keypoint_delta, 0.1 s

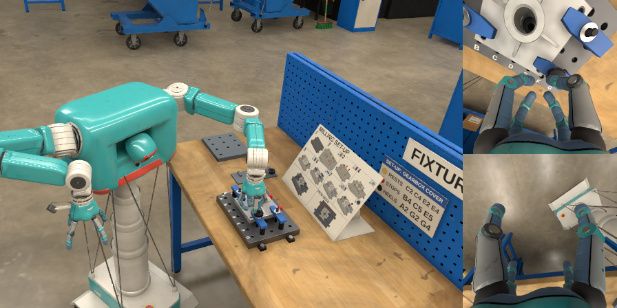R -388 912 967, -1 100 1, 49 0 87, 126, tips 0 -73 123, 72 0 123, 0 72 123, -72 0 123. L 133 962 1186, 0 100 0, 97 0 22, 26, tips 0 22 122, 20 0 122, 0 -18 121, -18 0 122. Base. Camera 1079, 3 53 85, 100 -6 0

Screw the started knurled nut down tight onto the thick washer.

R500500500t500500500i500500500m500500500r500500500 L514498500518499523484499478t500509501i514500502m500485502r487500502 B500500500
